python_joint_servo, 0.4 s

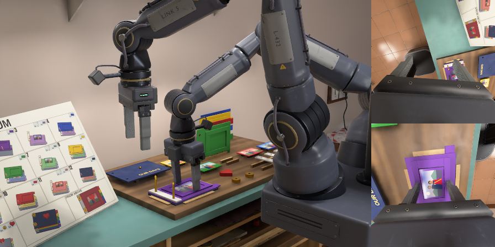R joints -41 75 14 66 -34 64 -21, 405 205 43, 0 -9 -100, -100 0 0, 64. L joints 4 0 -26 106 -19 64 -133, 321 432 230, 0 0 -100, 94 -34 0, 96. Torso joints 580. Base. Camera -524 1078 519, 71 -67 -24, -69 -73 -2
right.servo_j([-0.722, 1.315, 0.247, 1.151, -0.594, 1.115, -0.365])
right.gripper.move(0.064)
left.servo_j([0.070, -0.001, -0.462, 1.856, -0.333, 1.121, -2.328])
left.gripper.move(0.096)
torso.move(0.580)
base.move(0.000, 0.000, 0.000)

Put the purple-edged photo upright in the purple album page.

right.servo_j([-0.720, 1.276, 0.252, 1.169, -0.587, 1.135, -0.370])
right.gripper.move(0.063)
